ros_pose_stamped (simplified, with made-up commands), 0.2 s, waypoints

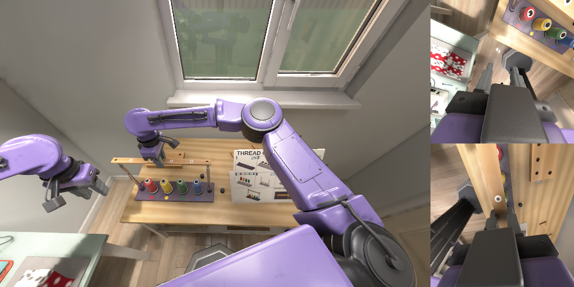R 500 81 298, -1 0 -100, 94 -34 0, 23. L 420 283 330, 0 0 -100, -9 -100 0, 40. Base. Camera 124 -24 783, 62 -21 -76, -31 -95 0
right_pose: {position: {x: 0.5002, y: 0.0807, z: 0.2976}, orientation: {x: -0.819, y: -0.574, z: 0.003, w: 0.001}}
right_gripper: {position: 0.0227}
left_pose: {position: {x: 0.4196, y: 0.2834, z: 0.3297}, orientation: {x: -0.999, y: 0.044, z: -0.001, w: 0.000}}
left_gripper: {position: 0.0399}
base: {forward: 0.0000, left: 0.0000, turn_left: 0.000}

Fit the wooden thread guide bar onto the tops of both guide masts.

right_pose: {position: {x: 0.5007, y: 0.0808, z: 0.2914}, orientation: {x: -0.817, y: -0.576, z: 0.001, w: -0.001}}
right_gripper: {position: 0.0127}
left_pose: {position: {x: 0.4196, y: 0.2832, z: 0.3298}, orientation: {x: -0.999, y: 0.044, z: -0.001, w: 0.000}}
